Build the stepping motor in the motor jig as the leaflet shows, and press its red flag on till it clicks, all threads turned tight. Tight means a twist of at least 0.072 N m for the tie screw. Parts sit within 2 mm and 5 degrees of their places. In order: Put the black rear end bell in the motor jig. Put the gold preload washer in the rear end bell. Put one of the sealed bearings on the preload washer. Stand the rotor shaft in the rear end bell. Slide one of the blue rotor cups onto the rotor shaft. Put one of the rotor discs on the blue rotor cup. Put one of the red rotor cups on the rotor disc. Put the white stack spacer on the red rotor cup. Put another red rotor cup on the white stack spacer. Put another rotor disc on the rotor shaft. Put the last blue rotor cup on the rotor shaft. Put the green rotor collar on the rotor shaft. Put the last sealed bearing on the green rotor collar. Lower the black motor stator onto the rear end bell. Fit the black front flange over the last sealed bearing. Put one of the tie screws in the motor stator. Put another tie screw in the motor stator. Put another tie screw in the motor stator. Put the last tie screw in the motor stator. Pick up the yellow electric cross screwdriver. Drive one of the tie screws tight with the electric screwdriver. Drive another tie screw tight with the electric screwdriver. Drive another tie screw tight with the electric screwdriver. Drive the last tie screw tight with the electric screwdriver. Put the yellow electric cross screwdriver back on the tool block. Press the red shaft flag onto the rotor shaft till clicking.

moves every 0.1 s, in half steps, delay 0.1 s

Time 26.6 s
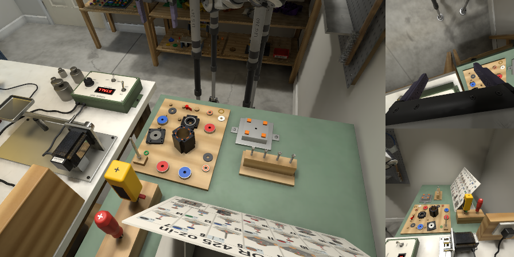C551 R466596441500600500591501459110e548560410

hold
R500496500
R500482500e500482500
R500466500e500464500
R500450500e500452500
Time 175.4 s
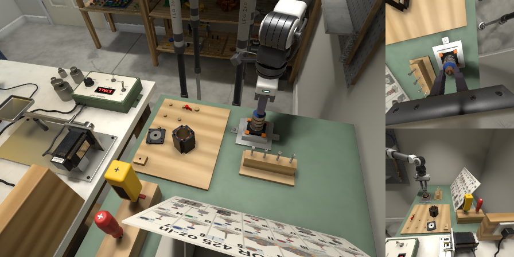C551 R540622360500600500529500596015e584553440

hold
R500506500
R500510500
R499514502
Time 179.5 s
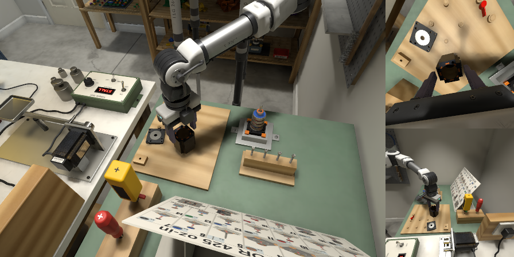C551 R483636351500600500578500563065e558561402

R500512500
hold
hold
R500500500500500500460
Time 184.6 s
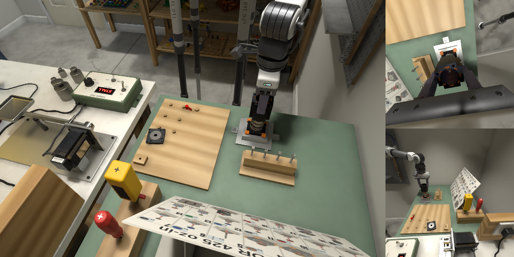C551 R540618361501600499528500596056e584551440

R500548500
R499526502
R498508501
hold
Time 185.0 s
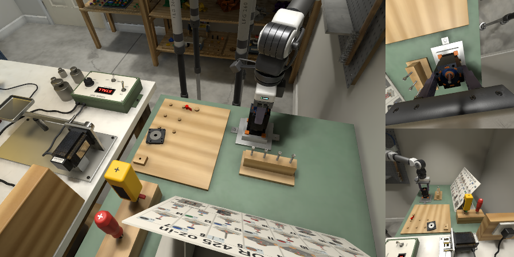C551 R540628361500600500528500596056e585556439

hold
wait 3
R500496500
hold
hold
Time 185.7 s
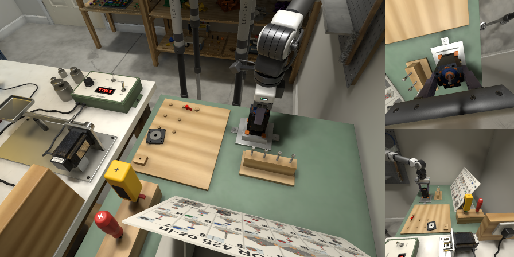C551 R540629360500600500528500596056e585556439

R500502500
R499510502500502500500
R501514502
R500512500
R500506500
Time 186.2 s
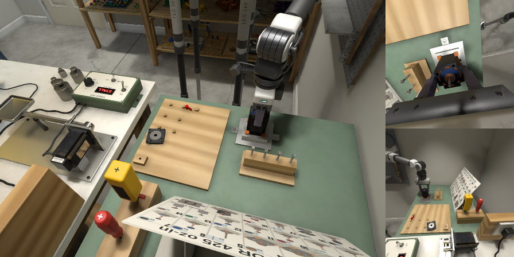C551 R540631361500600500529500596056e585557439

hold
hold
R500502500500500500510
hold
hold
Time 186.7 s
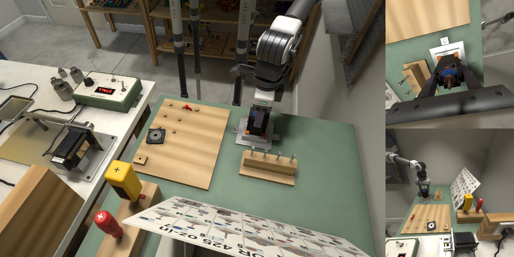C551 R540632361500600500529500596056e585558439

hold
hold
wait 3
R500488500
R500472500
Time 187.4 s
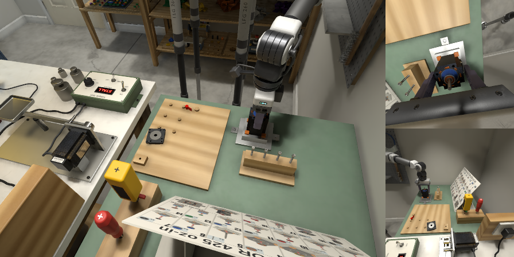C551 R540632361500600500529500596066e585558439

R500450500
R500434500
R498434501
R489444501502504501500
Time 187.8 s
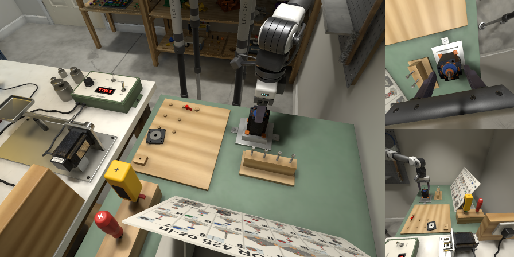C551 R540623361500600500529500596066e584554440

R467464499502518501500
R440482497500534500500
R413500497500548500500
R396510498500556500500
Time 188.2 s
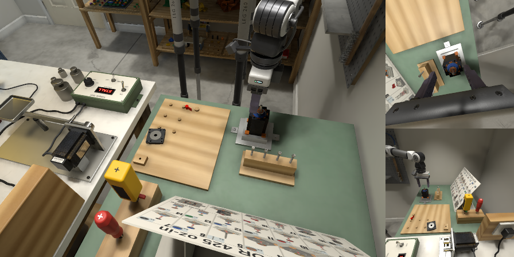C551 R534615361500600500541500591066e582550437

R388518498500560500500
R388522498500562500500
R388526496500560500500
R388528496500560500500
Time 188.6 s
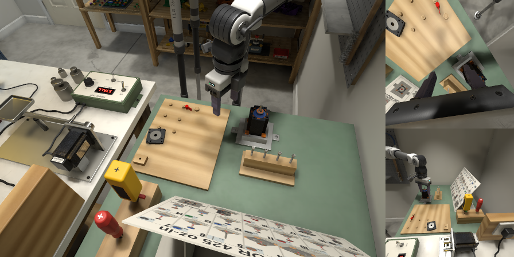C551 R512618360500600500574500567066e576552424

R390530497500560500500
R392532497500560500500
R392536497499558502500
R392538499499556502500
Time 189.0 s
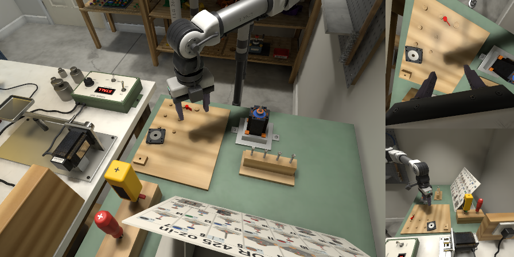C551 R489624360501600500595499530066e565556409

R396540498500552500500
R402540498500544500500
R420542497500526500500
R440540497
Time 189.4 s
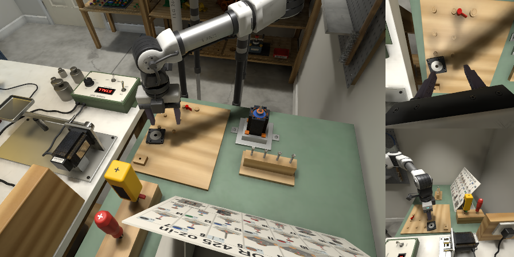C551 R468632360500600500600500494066e551562396

R467534499
R485524500
R498512501
R500504500
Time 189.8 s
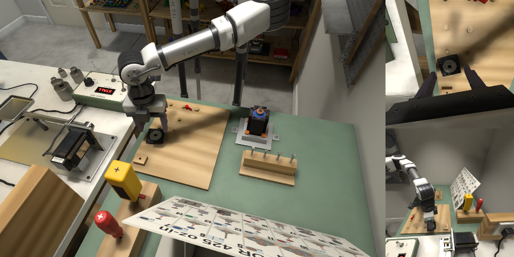C551 R460639360501600500599499490066e543566392

hold
hold
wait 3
R500508500
R500518500500498500500
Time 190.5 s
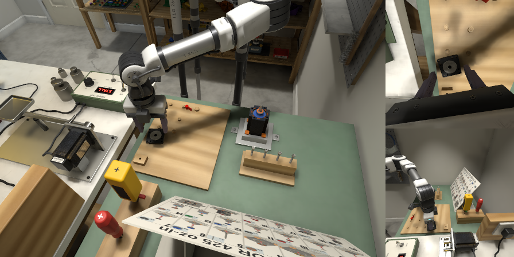C551 R460640360500600500600500490066e544566392

R500530500500496500500
R502536501
R500532500
R500522500
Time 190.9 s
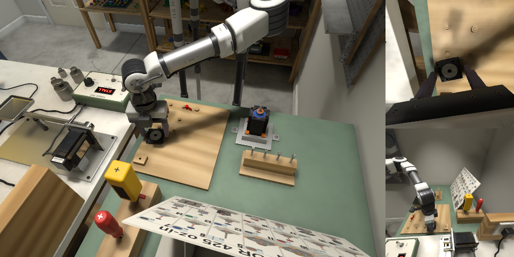C551 R460646360500600500600500492066e543569392

hold
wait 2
R500500500500500500460
R500500500500500500460
R500500500500500500460
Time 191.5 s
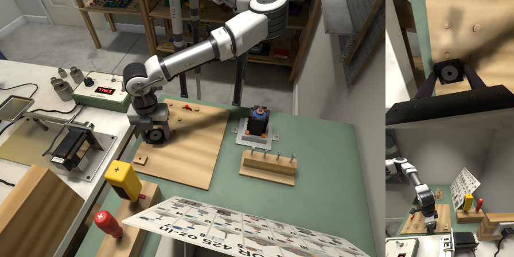C551 R460648360500600500600500492066e543570391

hold
R500500500500500500460
R500500500500500500490
R500500500500500500490
R500500500500500500490
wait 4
R500488500
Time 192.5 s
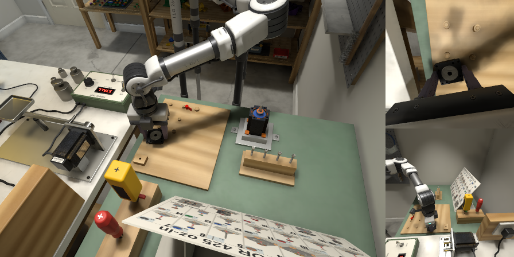C551 R460648360500600500600500492055e543570391

R504474499500498500500
R523454500500488500500
R546440501500474500500
R572434503500460500500
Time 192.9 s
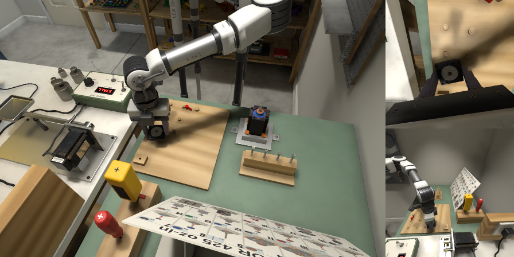C551 R463641360500600500600500497055e545567392

R589438501500452500500
R601444503500446500500
R606448502500444500500
R608454503500442500500e567478568
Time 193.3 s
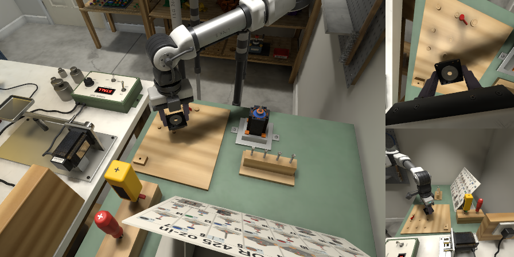C551 R481629360500600499595500532055e558559402

R608456503502442501500
R608460503502440501500
R610462501500440500500
R612464502501440498500
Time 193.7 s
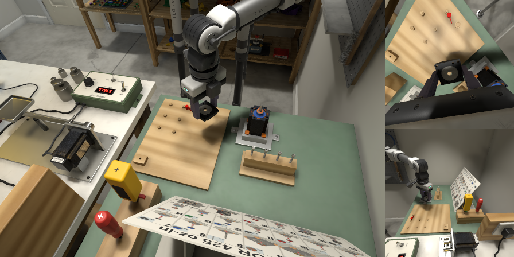C551 R503620360499600500574500568055e572555417

R612468502501440498500
R610474501500442500500
R606478502500446500500
R593486503500464500500
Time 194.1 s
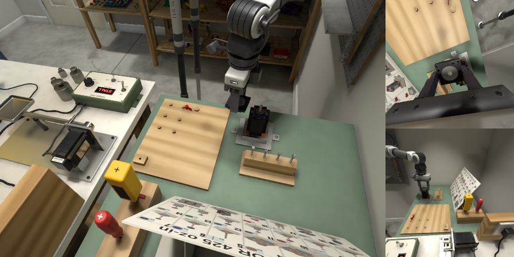C551 R526614360500600500540500592055e580550432

R575496501
R548508500501498498500
R523514500
R506512500
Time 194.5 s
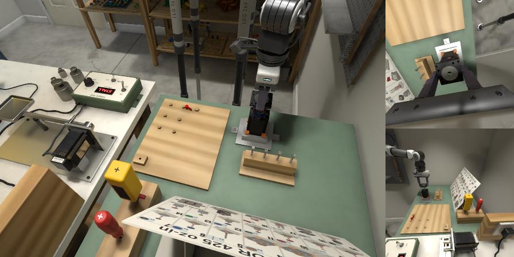C551 R540614360500600500529500596055e584550440

hold
hold
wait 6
R502508501
R501518502
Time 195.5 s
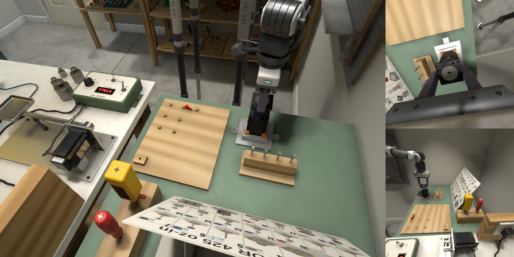C551 R540615360500600500529500596055e584551440

R501530502
R500536500
R500536500
R500530500
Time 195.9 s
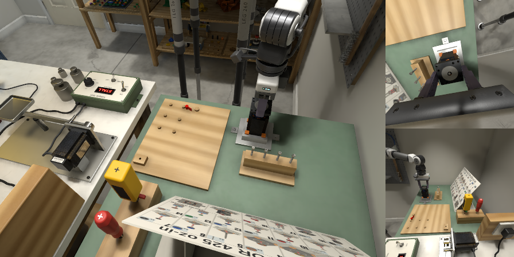C551 R540620361500600500529500596055e584553440

R500520500
R500516500
hold
hold
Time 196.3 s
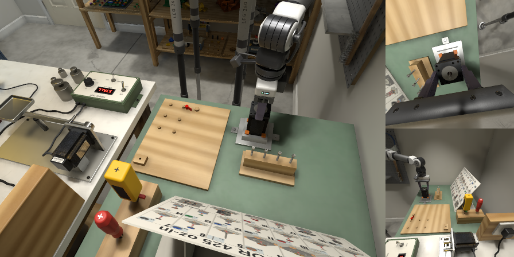C551 R540625361500600500529500596055e585555439

hold
hold
R500502500500500500510
hold
hold
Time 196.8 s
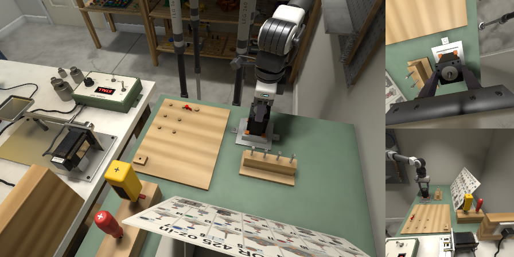C551 R540626361500600500529500596055e585556439

hold
hold
hold
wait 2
R500488500
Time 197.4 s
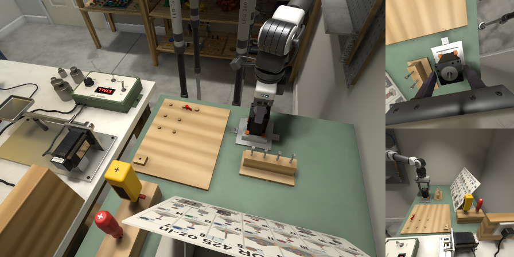C551 R540626361500600500529500596065e585556439

R500476500
R500460500
R499450498500500500460
R495454482500500500460
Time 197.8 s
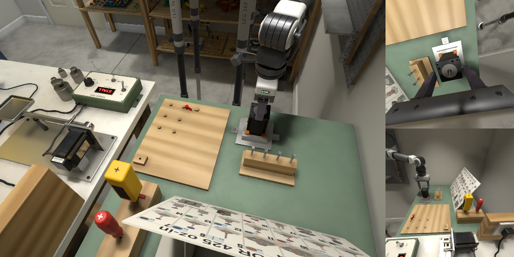C551 R540621361500600500529500596065e584554440

R488468463500500500460
R478486433500500500460
R474500413500500500473
R470516405
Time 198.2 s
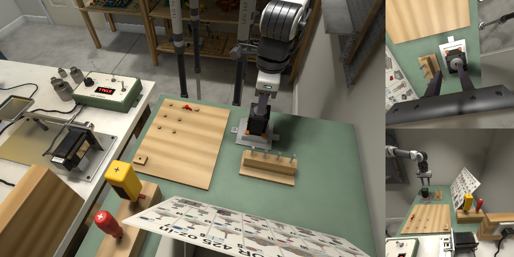C551 R538614353500600500529500596031e581551433

R470526410
R477536429
R484542449
R493538475
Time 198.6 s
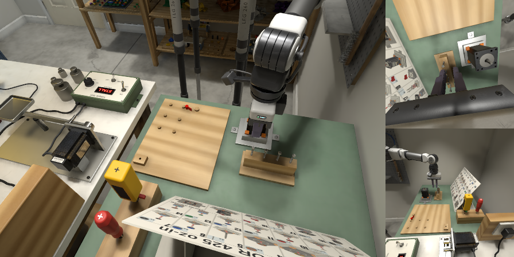C551 R532619336500600501529499596018e572555417

R498526491
R501514498
hold
hold
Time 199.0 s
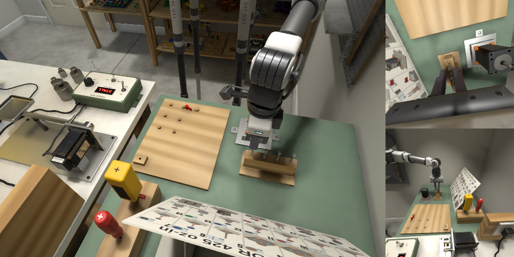C551 R531625333500600500529500596018e570558414

hold
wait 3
R500510500
R502520501
R502524501
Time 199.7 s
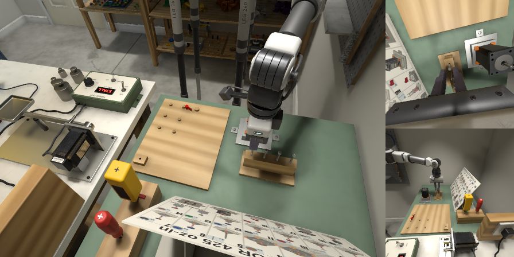C551 R531625333500600500529500596018e570559414

R501520498
R501512498
R500506500
hold
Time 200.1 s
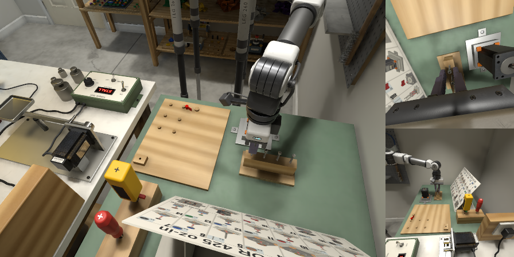C551 R531629332500600500529500596018e570561414

hold
R500500500500500500482
hold
hold
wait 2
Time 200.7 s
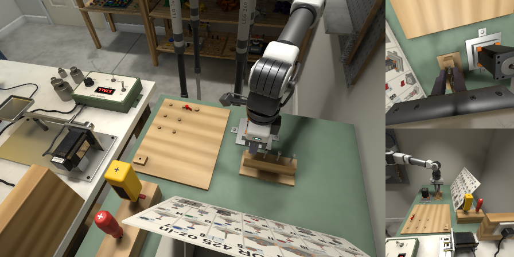C551 R531630333500600500529500596014e570561414

hold
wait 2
R500490500
R500478500
R500460500
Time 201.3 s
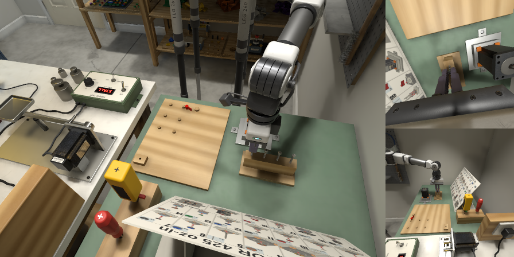C551 R531629333500600500529500596007e570561414

R500448500
R501438502
R504436507
R515430525
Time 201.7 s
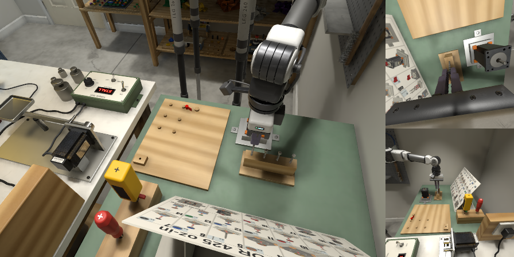C551 R531619333500600500529500596007e570556415

R526428545
R536428563
R537436572
R539452572
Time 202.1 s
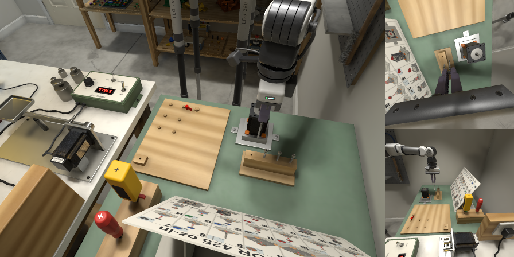C551 R536605341500600500529500596007e574548423

R538472568
R530498553
R521520535
R510530515
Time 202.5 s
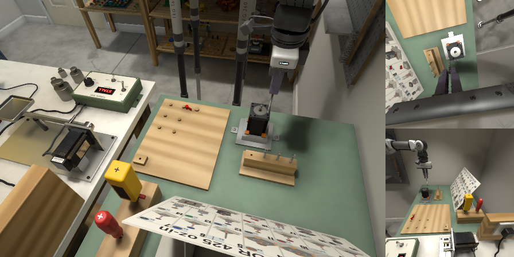C551 R543598354500600500529500596007e581544437

R503524505
R500512500
hold
hold
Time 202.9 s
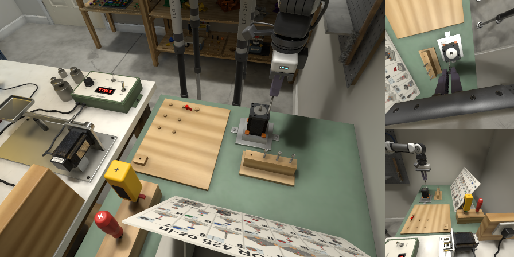C551 R545603356500600500529500596007e582546439

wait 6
R500506500
R500510500
R500514500
R500512500
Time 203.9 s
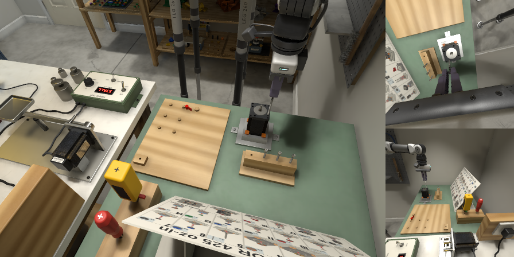C551 R545604356500600500529500596007e582547439

hold
hold
hold
R498512499
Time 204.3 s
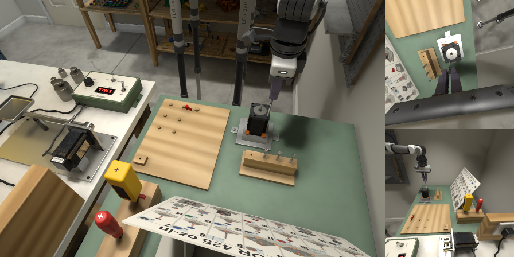C551 R545605356500600500529500596007e582548439

R498526499
R500544500
R500556500
R500562500
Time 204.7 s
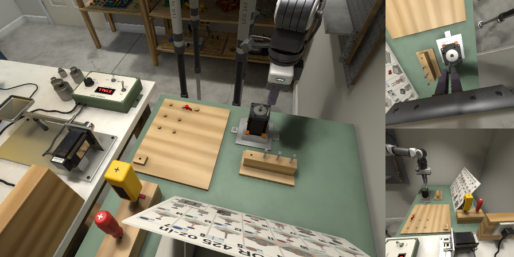C551 R545612356500600500529500596007e583550438

R498556499
R500542500
R500528500
hold
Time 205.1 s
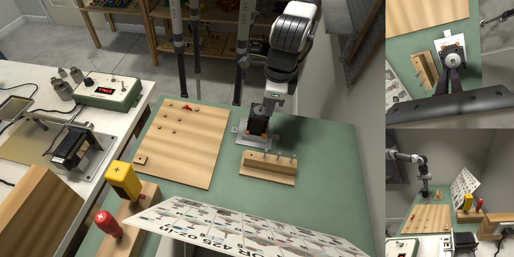C551 R544622356500600500529500596007e584555438

hold
R500506500
hold
hold
R500500500
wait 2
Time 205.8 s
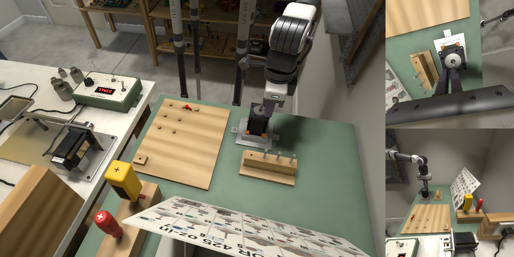C551 R544622356500600500529500596007e584555437

hold
R500500500500500500510
R500500500500500500508
hold
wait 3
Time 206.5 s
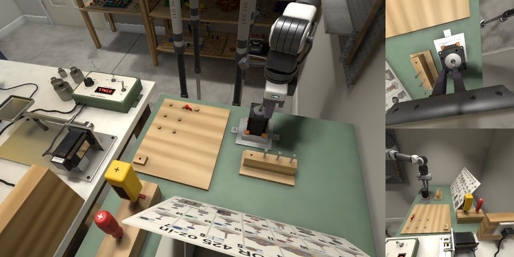C551 R544622356500600500529500596015e584555438

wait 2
R500494500
R501484498500500500503
R498470487
R494462471
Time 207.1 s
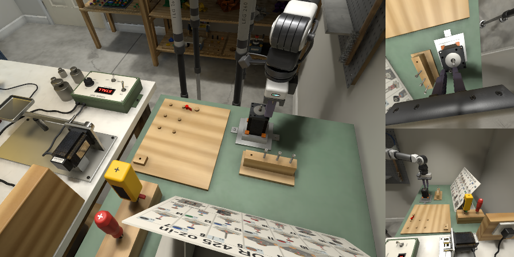C551 R544620356500600500529500596015e584555438

R488474442
R484494420
R481516409
R484528414
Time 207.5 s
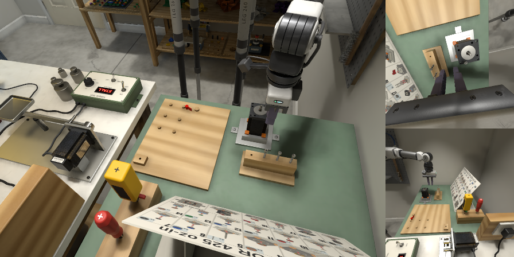C551 R542616343500600500529500596018e579554429

R487534431
R491534452
R495530474
R498520491
